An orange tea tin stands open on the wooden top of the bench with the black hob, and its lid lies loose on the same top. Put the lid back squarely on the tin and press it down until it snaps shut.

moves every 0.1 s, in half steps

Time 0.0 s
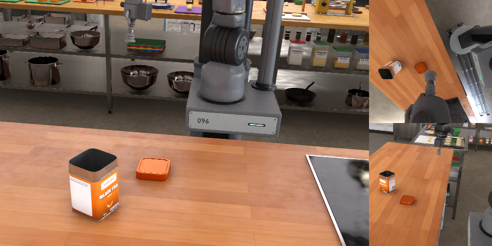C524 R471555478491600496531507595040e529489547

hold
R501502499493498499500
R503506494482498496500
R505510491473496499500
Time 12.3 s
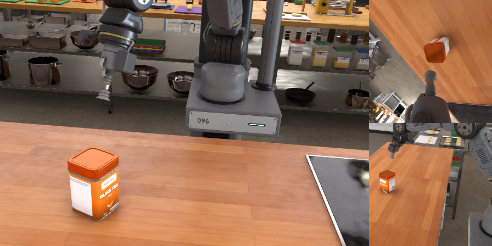C524 R467567415481591462542542580040e521504507

hold
hold
hold
hold
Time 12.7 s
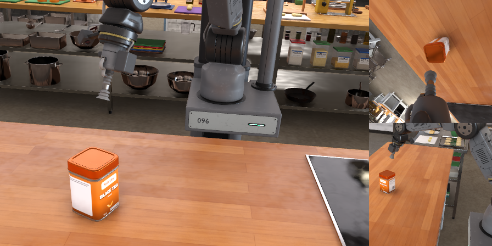C524 R467567415481591462542542580040e521504507

done
